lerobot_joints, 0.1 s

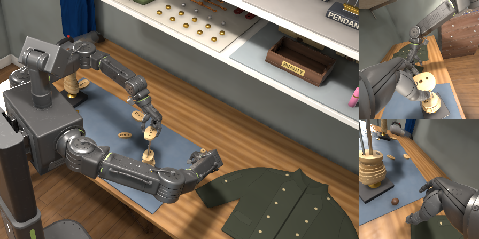R joints 81 59 -103 76 131 -51 -51, 539 -300 173, -19 15 -97, 62 78 0, 45, tips 13 0 105, 13 78 106, 6 36 62, -8 34 55, -18 33 50. L joints 87 17 -88 100 86 -49 39, 428 -144 318, -33 -24 -91, -60 80 0, 30, tips 13 -10 105, 12 -67 105, 5 -38 53, -8 -36 47, -18 -35 43. Torso joints 800. Base. Camera -374 -1066 1596, 52 50 -70, 76 -64 11
{"right_j1.pos": 81.3, "right_j2.pos": 59.1, "right_j3.pos": -102.8, "right_j4.pos": 75.5, "right_j5.pos": 131.0, "right_j6.pos": -50.6, "right_j7.pos": -51.2, "right_grip.pos": 55, "right_thumb_x.pos": 12.5, "right_thumb_y.pos": 0.1, "right_thumb_z.pos": 104.8, "right_index_x.pos": 12.6, "right_index_y.pos": 78.5, "right_index_z.pos": 105.6, "right_middle_x.pos": 5.6, "right_middle_y.pos": 36.2, "right_middle_z.pos": 62.3, "right_ring_x.pos": -8.3, "right_ring_y.pos": 34.1, "right_ring_z.pos": 55.2, "right_little_x.pos": -17.8, "right_little_y.pos": 33.0, "right_little_z.pos": 49.7, "left_j1.pos": 87.1, "left_j2.pos": 16.8, "left_j3.pos": -87.6, "left_j4.pos": 100.5, "left_j5.pos": 86.0, "left_j6.pos": -48.9, "left_j7.pos": 38.8, "left_grip.pos": 37, "left_thumb_x.pos": 13.2, "left_thumb_y.pos": -10.1, "left_thumb_z.pos": 104.6, "left_index_x.pos": 11.7, "left_index_y.pos": -67.1, "left_index_z.pos": 105.5, "left_middle_x.pos": 5.2, "left_middle_y.pos": -37.6, "left_middle_z.pos": 52.5, "left_ring_x.pos": -8.2, "left_ring_y.pos": -35.6, "left_ring_z.pos": 46.9, "left_little_x.pos": -18.4, "left_little_y.pos": -35.5, "left_little_z.pos": 42.7, "t1.pos": 800.2, "forward.pos": 0.0, "left.pos": 0.0, "turn_left.pos": 0.0}

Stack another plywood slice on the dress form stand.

{"right_j1.pos": 81.3, "right_j2.pos": 59.1, "right_j3.pos": -102.8, "right_j4.pos": 75.6, "right_j5.pos": 131.1, "right_j6.pos": -50.6, "right_j7.pos": -51.3, "right_grip.pos": 55, "right_thumb_x.pos": 12.5, "right_thumb_y.pos": 0.2, "right_thumb_z.pos": 104.8, "right_index_x.pos": 12.6, "right_index_y.pos": 78.6, "right_index_z.pos": 105.6, "right_middle_x.pos": 5.6, "right_middle_y.pos": 37.1, "right_middle_z.pos": 61.5, "right_ring_x.pos": -8.4, "right_ring_y.pos": 34.1, "right_ring_z.pos": 54.4, "right_little_x.pos": -17.6, "right_little_y.pos": 33.1, "right_little_z.pos": 49.8, "left_j1.pos": 86.3, "left_j2.pos": 16.8, "left_j3.pos": -87.8, "left_j4.pos": 100.2, "left_j5.pos": 86.1, "left_j6.pos": -48.5, "left_j7.pos": 38.1, "left_grip.pos": 18, "left_thumb_x.pos": 14.4, "left_thumb_y.pos": -26.8, "left_thumb_z.pos": 102.6, "left_index_x.pos": 13.6, "left_index_y.pos": -50.6, "left_index_z.pos": 103.2, "left_middle_x.pos": 5.2, "left_middle_y.pos": -37.6, "left_middle_z.pos": 52.5, "left_ring_x.pos": -8.3, "left_ring_y.pos": -35.4, "left_ring_z.pos": 46.9, "left_little_x.pos": -18.1, "left_little_y.pos": -35.5, "left_little_z.pos": 42.8, "t1.pos": 800.2, "forward.pos": 0.1, "left.pos": 0.0, "turn_left.pos": 0.0}
